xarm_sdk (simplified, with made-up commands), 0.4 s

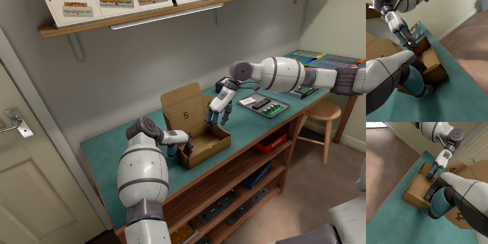R 725 -23 884, 10 0 -99, 5 100 0, 21, tips 22 39 152, 30 80 154, 6 81 154. L 724 201 826, 10 -11 -99, -2 99 -11, 32, tips 21 -34 153, 30 -86 154, 6 -87 154. Base. Camera 159 499 1431, 72 -42 -56, -57 -82 -11
right.set_servo_cartesian([724.8, -22.8, 884.2, 179.9, 5.9, 177.1])
right.set_gripper_position(149)
right.move_thumb(22.0, 39.4, 151.8)
right.move_index(29.9, 79.8, 153.7)
right.move_middle(5.5, 81.4, 153.8)
left.set_servo_cartesian([724.1, 200.9, 826.0, -173.7, 5.5, -178.2])
left.set_gripper_position(228)
left.move_thumb(21.4, -34.3, 152.9)
left.move_index(29.9, -86.3, 154.4)
left.move_middle(6.3, -87.1, 154.2)
base.move(0.0, 0.0, 0.0)

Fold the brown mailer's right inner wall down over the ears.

right.set_servo_cartesian([725.3, -23.6, 885.1, 179.9, 5.8, 177.1])
right.set_gripper_position(199)
right.move_thumb(21.6, 33.7, 153.0)
right.move_index(29.9, 82.6, 154.6)
right.move_middle(5.5, 82.3, 154.6)
left.set_servo_cartesian([724.2, 200.8, 825.3, -173.3, 5.8, -178.2])
left.set_gripper_position(0)
left.move_thumb(24.8, -67.4, 141.2)
left.move_index(29.4, -59.8, 146.6)
left.move_middle(6.3, -74.1, 150.2)
base.move(0.0, -0.1, 0.0)
